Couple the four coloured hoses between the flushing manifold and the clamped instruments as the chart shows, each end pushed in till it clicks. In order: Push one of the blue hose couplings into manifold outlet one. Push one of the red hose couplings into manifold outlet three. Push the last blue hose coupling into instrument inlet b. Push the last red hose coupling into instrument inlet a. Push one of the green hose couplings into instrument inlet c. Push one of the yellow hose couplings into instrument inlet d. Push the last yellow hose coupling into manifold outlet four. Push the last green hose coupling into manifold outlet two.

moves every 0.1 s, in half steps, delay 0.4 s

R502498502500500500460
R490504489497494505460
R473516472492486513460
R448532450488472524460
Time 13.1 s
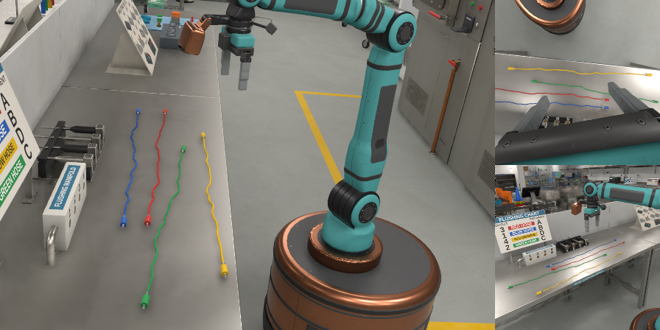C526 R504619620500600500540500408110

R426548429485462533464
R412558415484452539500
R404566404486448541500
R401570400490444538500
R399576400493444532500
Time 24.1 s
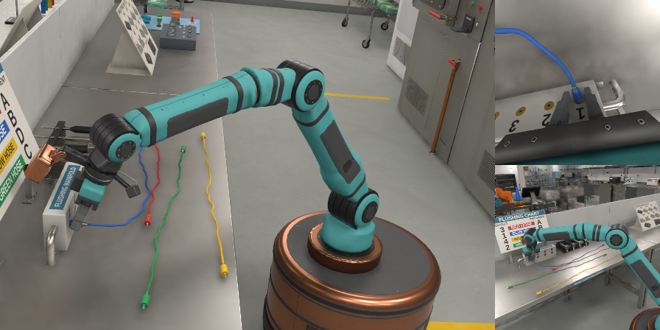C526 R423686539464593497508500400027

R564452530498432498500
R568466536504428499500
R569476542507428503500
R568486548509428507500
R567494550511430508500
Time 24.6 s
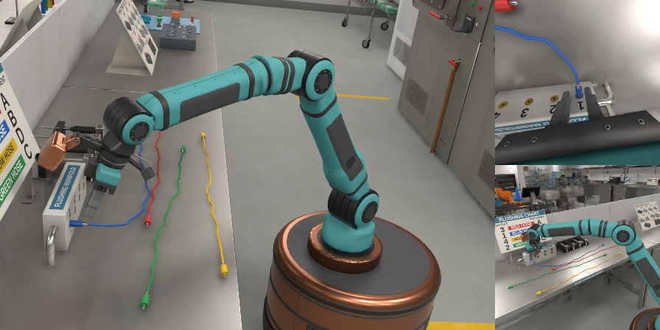C526 R432676541467593487531498405027

R563500555512430510500
R562506557510430511500
R556514560506428509500
R552522563503428506500
R544534560500428500500
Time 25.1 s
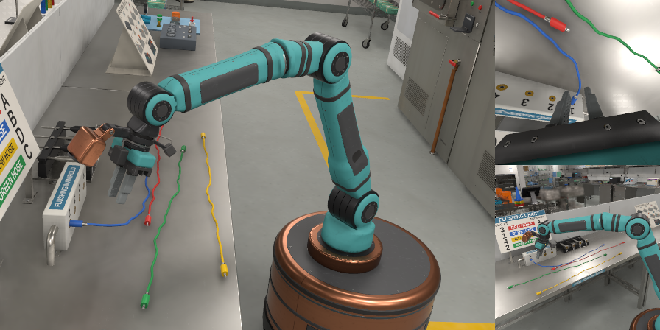C526 R446672550473593477574505433027

R537546555499428494500
R527552540498436488500
R517554528498446486500
R510540515498466488500
R505522507499482494500
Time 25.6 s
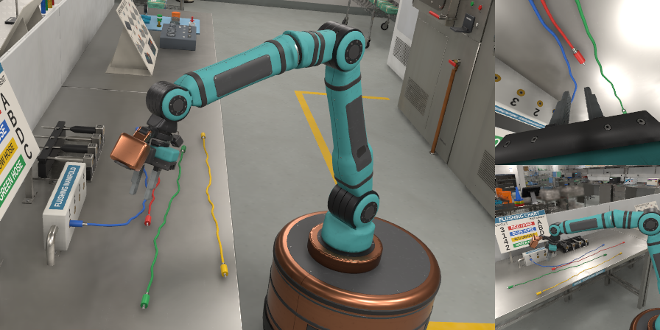C526 R457677562482593468597511478027

hold
hold
hold
hold
hold
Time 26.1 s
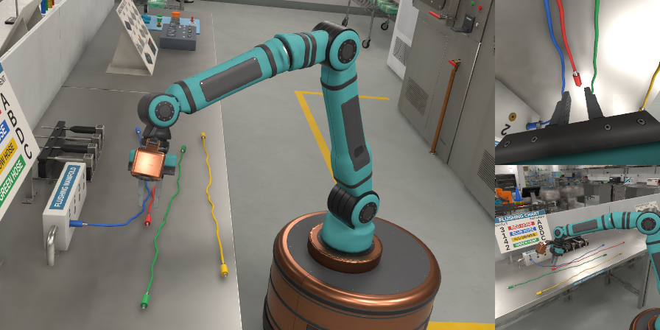C526 R460686566498593464600505507027

R500518502500502498500
R500538500501502496500
R500554500501502494500
R502554500
R502538502
R502520502
R500506502500502500500
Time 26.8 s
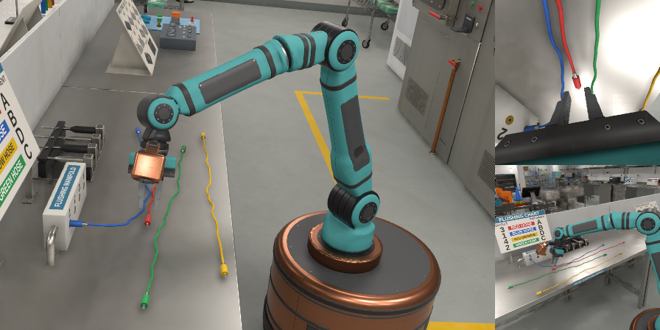C526 R459689566499594465600503507027

hold
hold
R502498502500500500474
hold
hold
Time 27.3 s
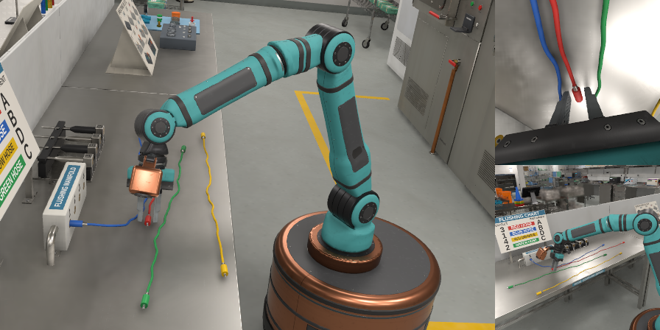C526 R460696566501594465600501506027

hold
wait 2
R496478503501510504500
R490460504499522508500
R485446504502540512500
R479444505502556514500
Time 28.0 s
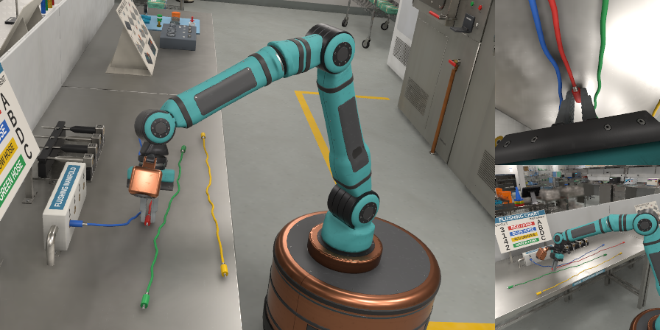C526 R460696566501594465600501506013

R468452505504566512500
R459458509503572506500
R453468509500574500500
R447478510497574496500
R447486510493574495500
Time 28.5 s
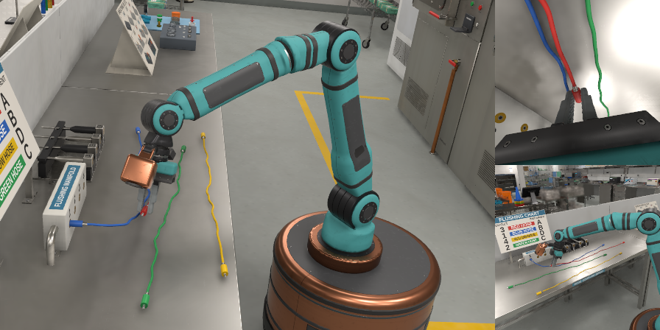C526 R456688566485594469597508478015

R445490511491574493500
R445496511489574494500
R445500511491572493500
R445506509491572495500
R444508507495574497500
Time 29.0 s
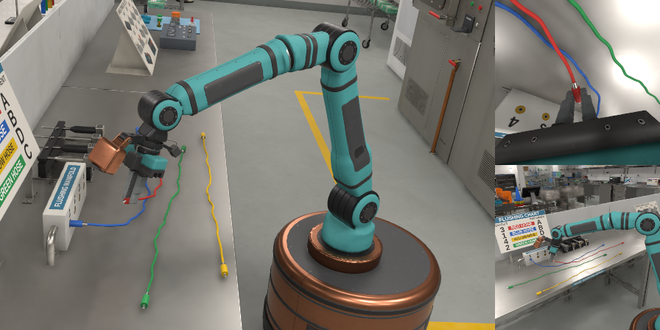C526 R446684568474594478573504432014

R444508503500574500500
R443504501504568501500
R447502498505548503500
R453500499
R470498501502510502500
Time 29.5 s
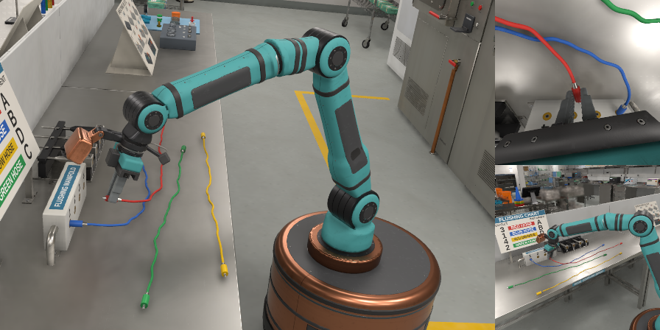C526 R434685569468594488529498404014

hold
hold
hold
hold
hold
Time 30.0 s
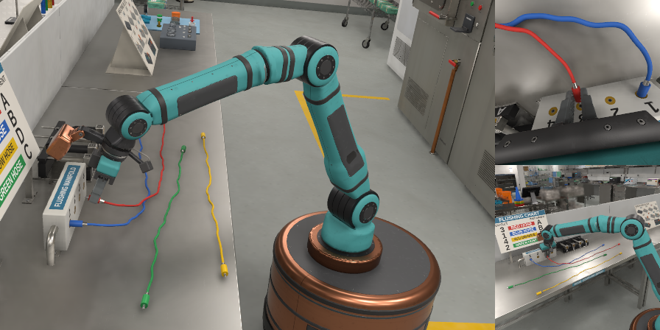C526 R425686569466594497508500400014

hold
R500496502500500486500
R498494502502500473500
R496494501502500463500
R496496501502500463500
R498494502500500474500
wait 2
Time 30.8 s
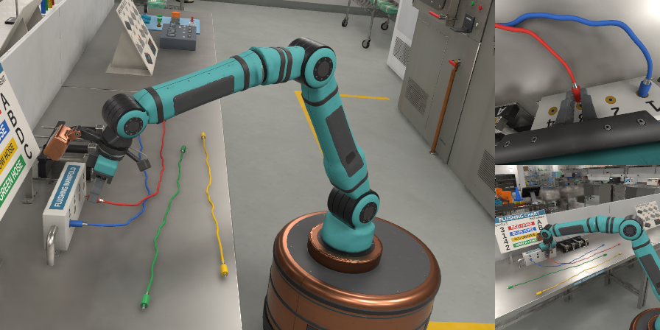C526 R425685569474596498508500400014

hold
hold
hold
hold
R500498502
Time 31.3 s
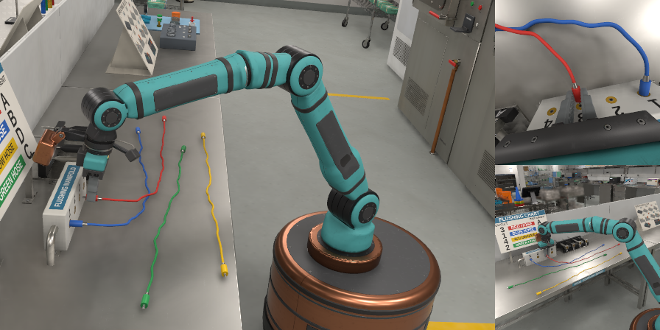C526 R425685569488599498508499400014

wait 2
R498498502502500498500
R494498503
R490498502
R488496502
R488496500
R486496500
R482498501
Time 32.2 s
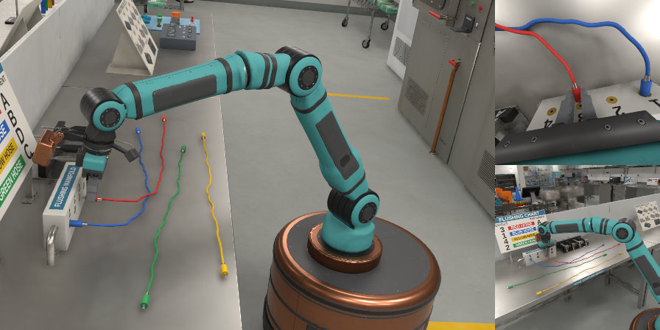C526 R424686569489599499508500400014

R482498501
R482498501
R482498501
hold
hold
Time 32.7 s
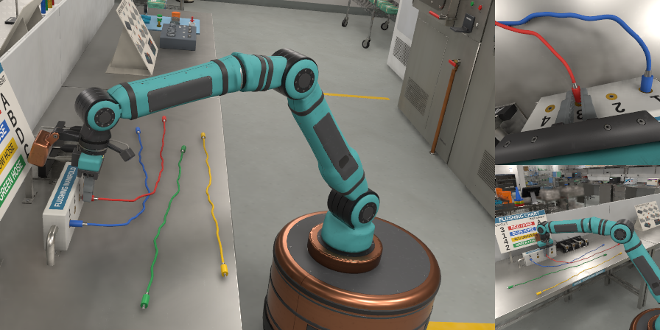C526 R422685569490599500508500400014

R496498501
R500498502
hold
hold
hold
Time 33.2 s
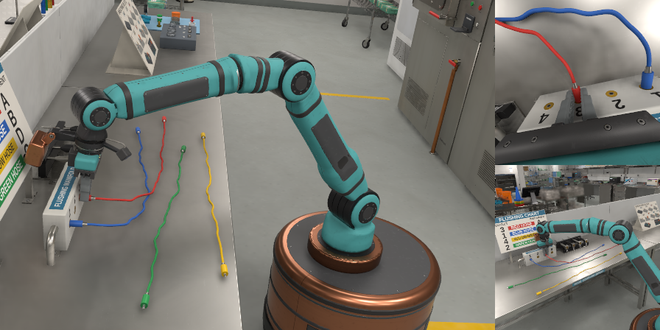C526 R421685569491600500508500400014

R501498504
R503498504
hold
hold
R503498504502500500512
hold
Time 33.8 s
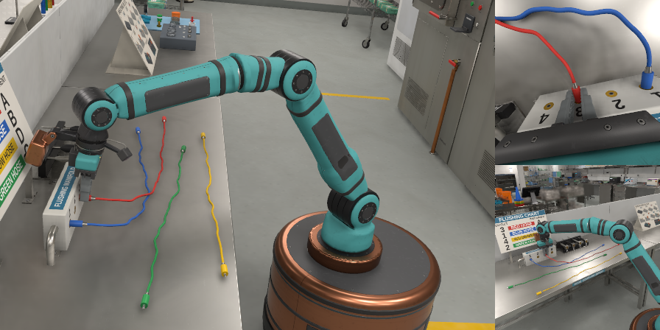C526 R421685569489599499508500400014

hold
hold
hold
R500498500
R500494502498500500500
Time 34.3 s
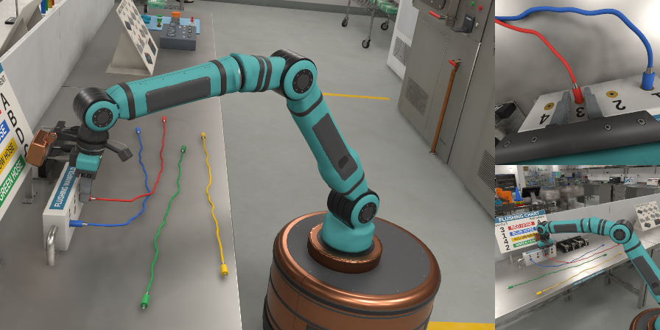C526 R421685569489599500508501400026

R507474509494500499500
R518450524488504498500
R529432558482516503500
R533428596480530511500
R535440630478540516500
R532456649479546520500
R527474660481550519500
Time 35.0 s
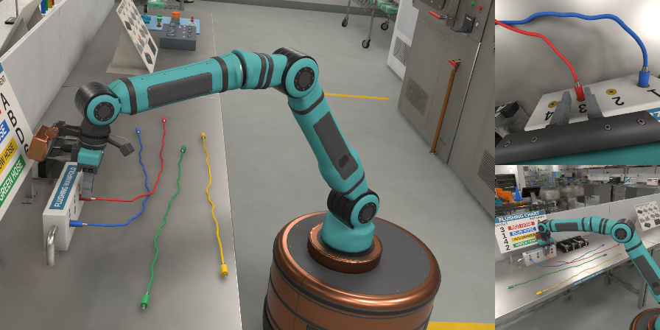C526 R423680572489599495505496400026

R524484664484552517500
R521492669488552514500
R519496669492552513500
R515500672496550511500
R513502672499550508500
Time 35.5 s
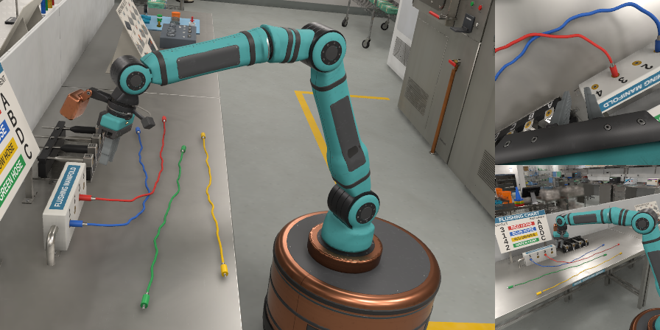C526 R429672601474596487475480405026

R509504675503550506500
R507506675505552503500
R503508676508552501500
R499510676510554500500
R495514677512554498500
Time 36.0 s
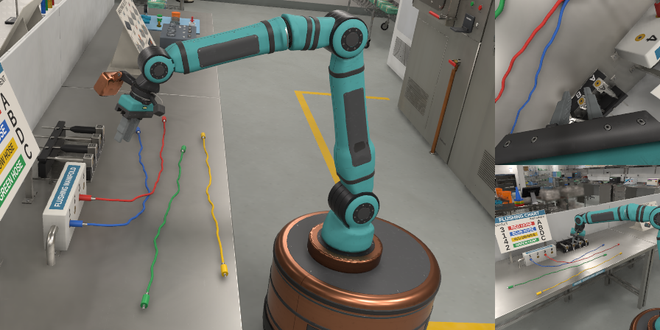C526 R431672636463593494445473421026

R493516675514552496500
R493518671513552494500
R492524665513550492500
R493530647511544490500
R493534625511538490500
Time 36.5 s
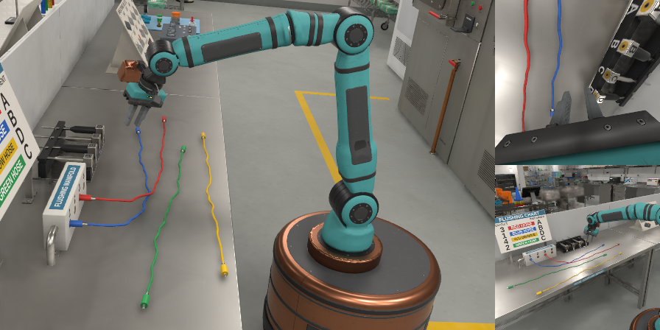C526 R431675672465593512420477445026

R496538590509530491500
R497538559505522493500
R499528531503512495500
hold
hold
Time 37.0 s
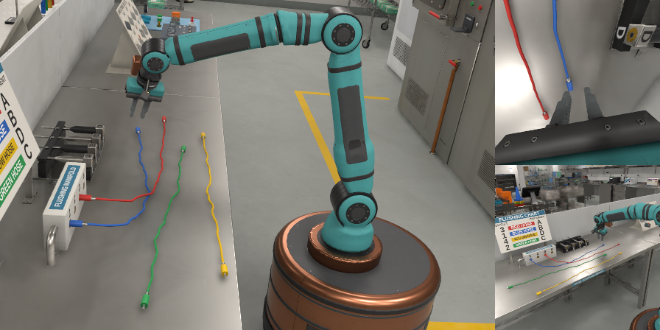C526 R430681700476593527406484471026

R502500500
hold
hold
hold
hold
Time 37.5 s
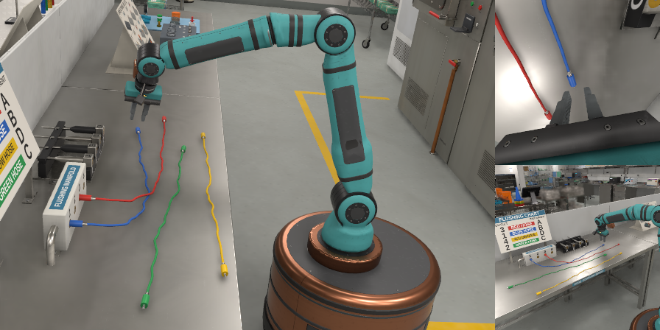C526 R429685704480593529404487476026

R503496495
hold
hold
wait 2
R506518499501500494500
R508538501502500489500
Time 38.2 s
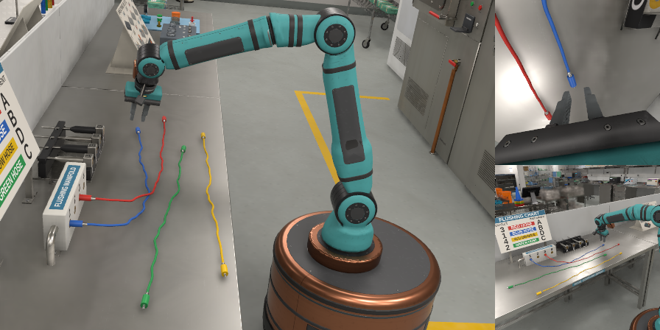C526 R430685704480593529404487475026

R508554501502500488500
R506554501503500491500
R504538501
R504522499502500498500
hold
hold
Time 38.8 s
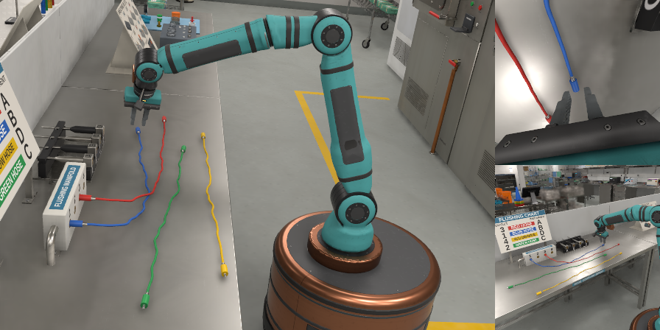C526 R430692704485594530403492475026

hold
R502498500500500500475
hold
hold
hold
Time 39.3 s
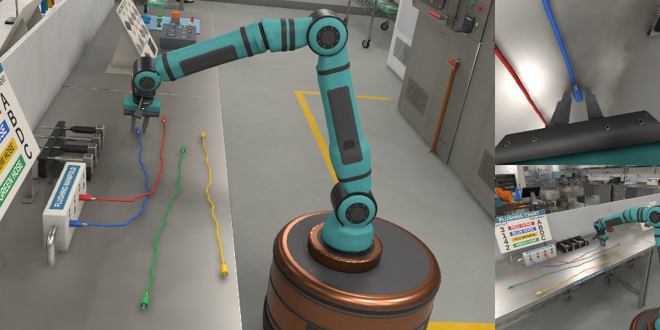C526 R431696704486594531403494475026

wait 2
R502476486499494504500
R503456469497484509500
R503440441492466513500
R503440418488448516500
R504450398486436514500
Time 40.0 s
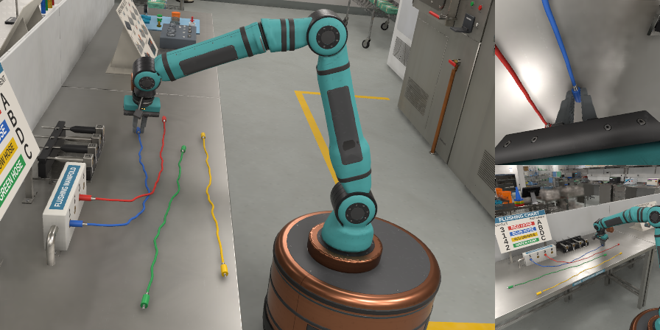C526 R430696704486594531403494475014

R504462384487432510500
R505474378491430506500
R504484374496428501500
R504488372504428497500
R504492372510428496500
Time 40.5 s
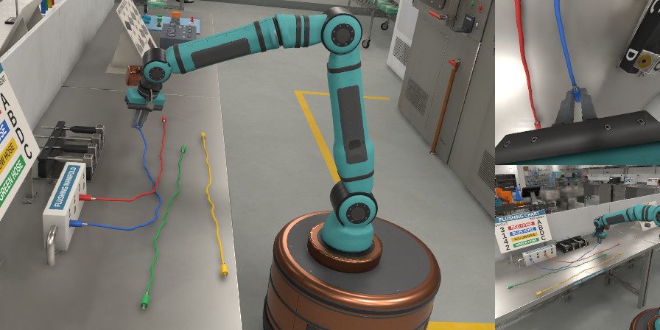C526 R431685688470594517418483445014

R504494374514430498500
R505498376516430498500
R503502376518430497500
R495508381518432497500
R475510403516438499500
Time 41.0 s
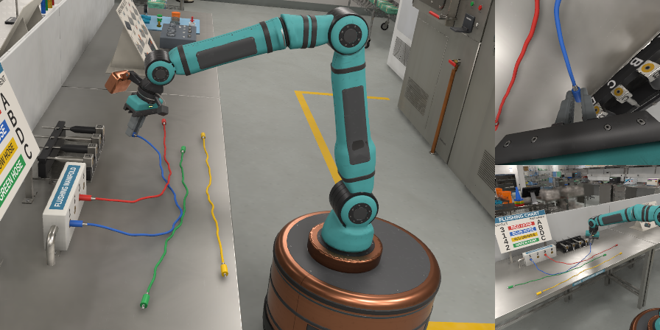C526 R431683662466594503455487412014

R454510428512446500500
R446504456506464501500
R452502477
R470498491
hold
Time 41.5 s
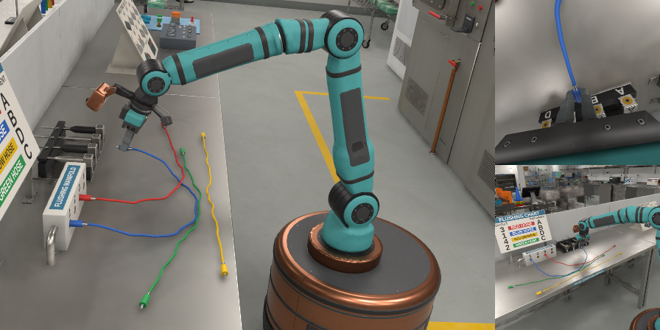C526 R428685641467594500499499400014

hold
hold
hold
hold
R500498502
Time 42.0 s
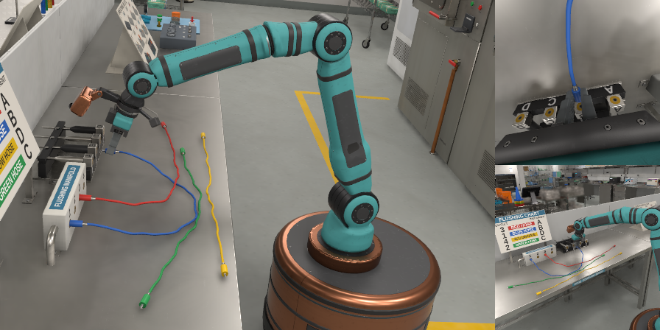C526 R421685637467594498507500400014

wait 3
R492496499500498500500
R484496499
R480498499
R482498499
R484496499
R486496498
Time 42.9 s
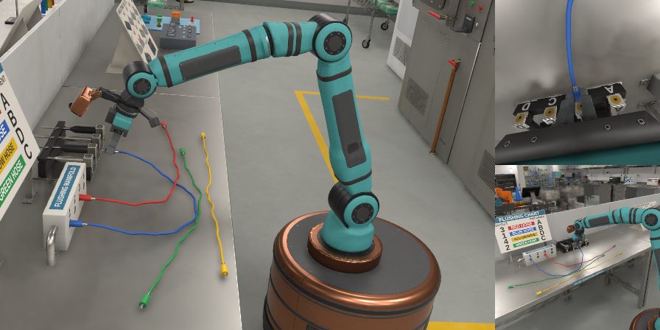C526 R421685638467594498508500400014

R484498499
R484498499
R484498499
R484498499498500502500
hold
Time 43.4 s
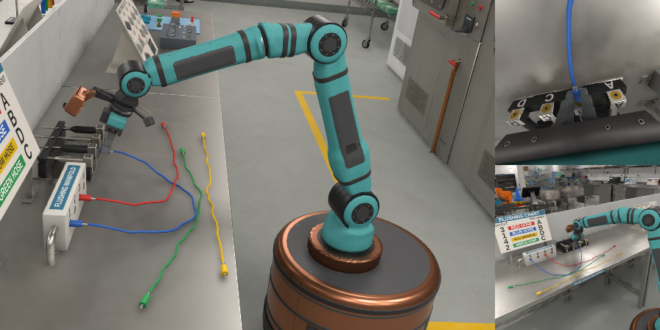C526 R417685637467595498508500400014

hold
R498498500
R502498502
hold
hold
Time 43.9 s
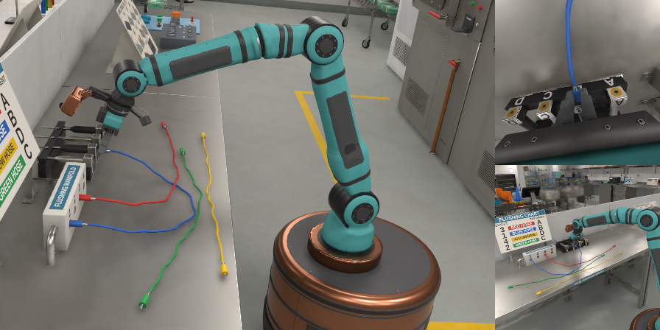C526 R415685637468595497508500400014

hold
R504498501
hold
hold
R502496500500500500500
hold
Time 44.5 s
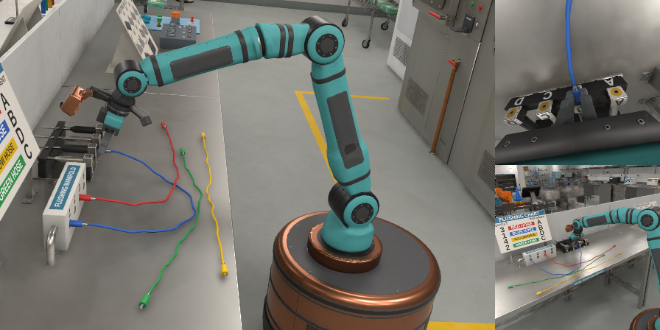C526 R415685637467594497508499400014

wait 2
R502496502500500500513
hold
R502498502
hold
R502498500502500500500
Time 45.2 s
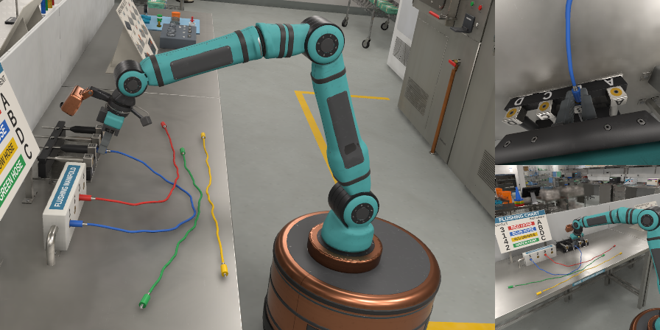C526 R415685637467594497508499400026

R513480504
R528460512500504500500
R550438537496518501500
R569426566492538499500
R578434599488552500500
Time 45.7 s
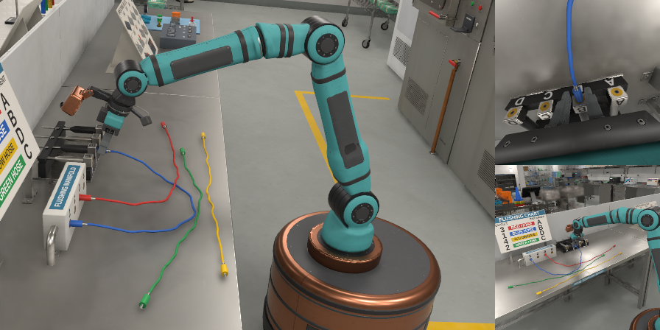C526 R416685638467594497508500400027

R580452623484562501500
R575472640482566501500
R570488649482566501500
R565498654484566501500
R559504659488566502500
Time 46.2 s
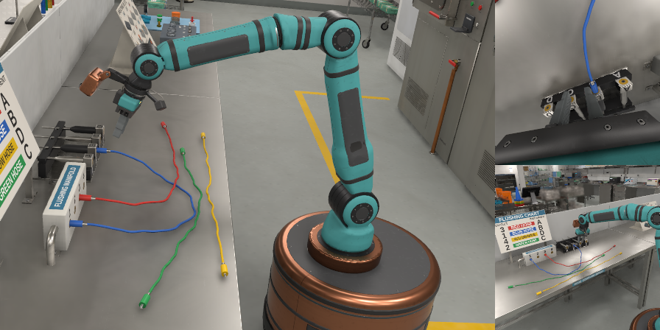C526 R428673652467594500483494402027

R554510662494568501500
R546514665498570502500
R538520664504568499500
R533528661510568496500
R527536644513562492500
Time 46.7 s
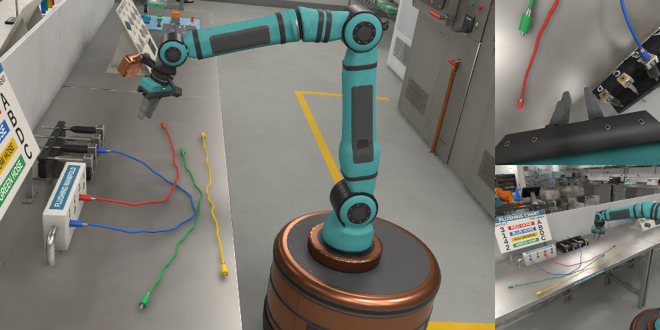C526 R441673683467594504441483421027

R523544622514554488500
R518548590512542488500
R511548559508530489500
R507536531505518493500
hold
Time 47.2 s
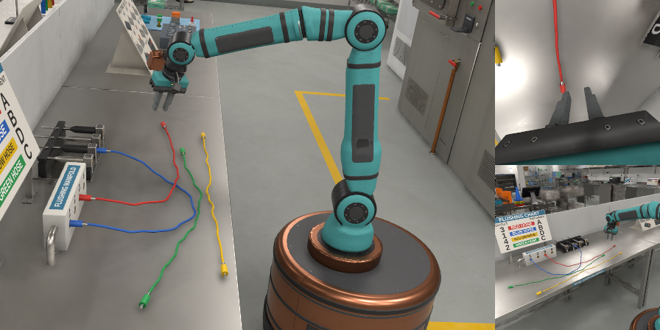C526 R448679714475594522411487455027

hold
R504498501502502500500
R502498500
hold
hold
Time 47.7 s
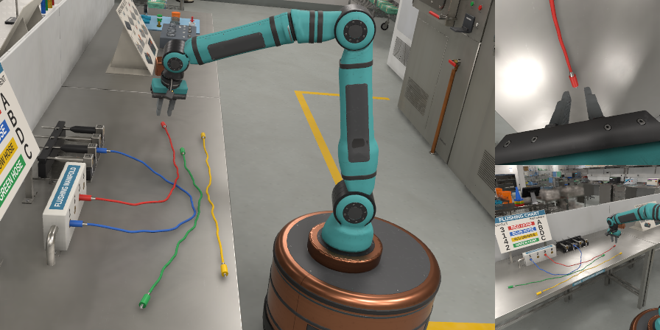C526 R449686721483595528406493468027

R504518497502498498500
R504538497501498496500
R504554497501498494500
R504554499501500496500
R504538499502500498500
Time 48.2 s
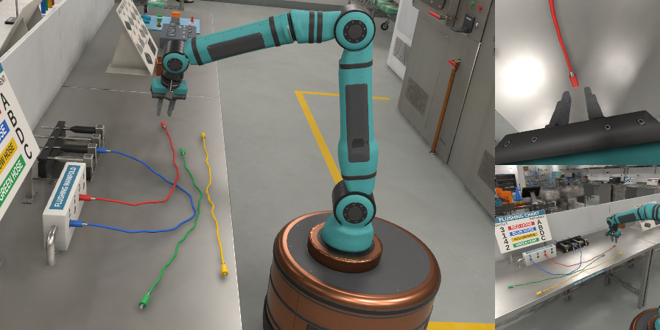C526 R449686722484594529405494468027

R504520499
R504506497
hold
hold
R502498500500500500474
